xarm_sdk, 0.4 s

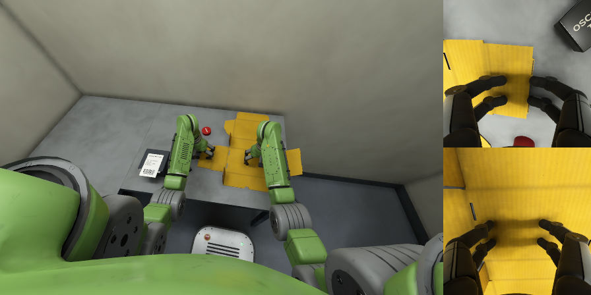R 492 -97 17, 0 0 -100, -1 100 0, 75, tips 19 -46 147, 18 45 146, -18 44 146, -18 -47 146. L 488 177 2, 1 -18 -98, -1 98 -18, 33, tips 18 25 131, 18 -23 131, -18 -23 131, -18 25 131. Base. Head 10 58. Camera 95 14 746, 52 9 -85, 17 -98 0
right.set_servo_cartesian([492.2, -97.0, 16.9, 179.8, 0.2, -179.6])
right.set_gripper_position(503)
right.move_thumb(18.6, -46.0, 146.7)
right.move_index(18.4, 44.6, 145.9)
right.move_middle(-18.4, 44.3, 146.1)
right.move_ring(-18.4, -47.3, 145.9)
left.set_servo_cartesian([487.9, 177.0, 2.5, -169.5, 0.5, -179.6])
left.set_gripper_position(221)
left.move_thumb(18.5, 25.3, 130.7)
left.move_index(18.4, -23.4, 131.0)
left.move_middle(-18.4, -23.3, 130.9)
left.move_ring(-18.4, 24.9, 131.0)
base.move(0.0, 0.0, 0.0)
head.move(10.1, 57.9)

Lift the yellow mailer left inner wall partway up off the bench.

right.set_servo_cartesian([491.5, -97.6, 5.9, 179.8, -0.5, -179.6])
right.set_gripper_position(514)
right.move_thumb(18.6, -45.6, 146.8)
right.move_index(18.4, 46.3, 146.9)
right.move_middle(-18.4, 47.2, 147.1)
right.move_ring(-18.4, -42.9, 148.1)
left.set_servo_cartesian([488.3, 170.8, 19.9, -159.7, 0.2, -179.5])
left.set_gripper_position(77)
left.move_thumb(18.5, 17.3, 127.1)
left.move_index(18.4, -11.7, 125.3)
left.move_middle(-18.4, -11.6, 125.2)
left.move_ring(-18.4, 11.9, 125.3)
base.move(0.1, 0.0, 0.0)
head.move(10.0, 57.9)
